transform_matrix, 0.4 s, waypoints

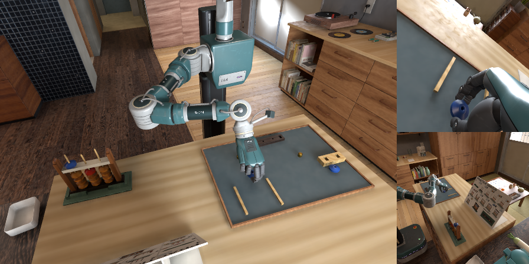R 553 -105 841, 1 1 -100, 100 -7 1, 26, tips 15 25 124, 24 66 125, 7 67 125, -10 41 59, -21 40 54. Base. Camera 977 -402 1444, -74 20 -64, 31 95 -6
matrix: 0.075 0.997 0.008 0.553 0.997 -0.075 0.012 -0.105 0.012 0.007 -1.000 0.841; gripper: 0.026; thumb: 0.015 0.025 0.124; index: 0.024 0.066 0.125; middle: 0.007 0.067 0.125; ring: -0.010 0.041 0.059; little: -0.021 0.040 0.054
base: 0.000 0.000 0.000

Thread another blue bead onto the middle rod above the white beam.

matrix: 0.074 0.997 0.010 0.526 0.997 -0.074 0.012 -0.186 0.012 0.009 -1.000 0.892; gripper: 0.012; thumb: 0.015 0.028 0.124; index: 0.024 0.064 0.125; middle: 0.007 0.066 0.125; little: -0.022 0.041 0.054
